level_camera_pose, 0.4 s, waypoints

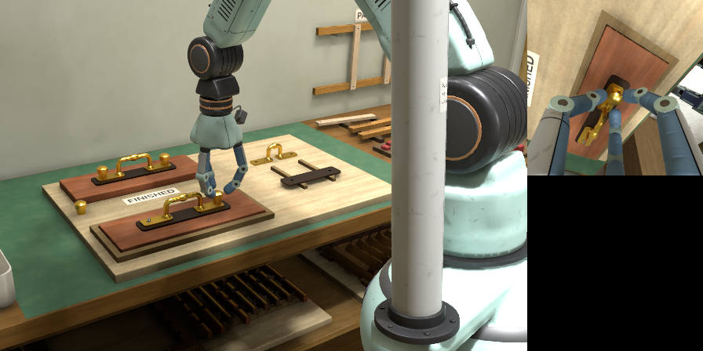R -77 495 1087, 0 100 0, 53 0 -85, 25, tips 0 -21 147, 17 10 146, -18 10 147. Base. Camera 575, 1 40 92, 100 -2 0
R481624522500600500553500415025t500500500i500500500m500500500 B500500500

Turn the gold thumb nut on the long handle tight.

R481624522500600500559500419025
